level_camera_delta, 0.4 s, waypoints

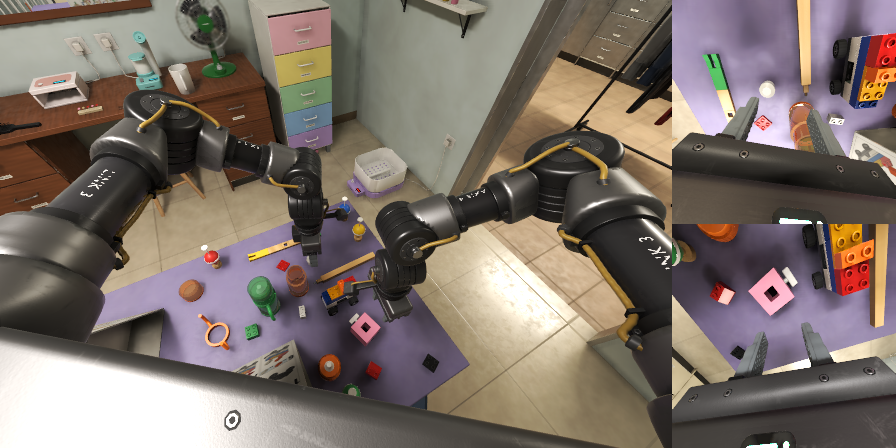R 112 624 223, 0 100 1, -34 -1 94, 46. L -65 636 385, 0 100 0, 13 0 -99, 65. Base. Camera 751, 0 80 60, 100 0 0

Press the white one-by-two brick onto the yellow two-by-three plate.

R528500482499504500500 L530470410500503500511 B500500500
